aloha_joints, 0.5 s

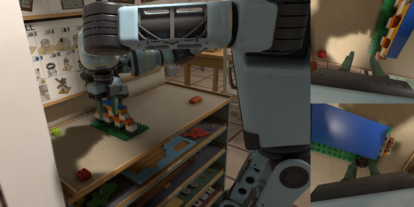R joints 68 15 -61 60 -122 84 122, 562 -128 842, 1 10 -99, 100 8 2, 31. L joints 104 15 -112 81 96 -69 39, 499 62 932, 0 -1 -100, -44 -90 0, 47. Torso joints 501. Base. Camera 107 815 1305, 26 -89 -38, -96 -26 -5
[1.813, 0.264, -1.949, 1.419, 1.667, -1.206, 0.677, 0.43, 1.195, 0.269, -1.072, 1.047, -2.128, 1.473, 2.129, 0.28, 0.501, 0.000, 0.000, 0.000]

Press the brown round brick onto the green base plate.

[1.813, 0.262, -1.948, 1.414, 1.668, -1.207, 0.674, 0.43, 1.170, 0.286, -1.037, 1.013, -2.075, 1.437, 2.063, 0.00, 0.500, 0.000, 0.000, 0.000]
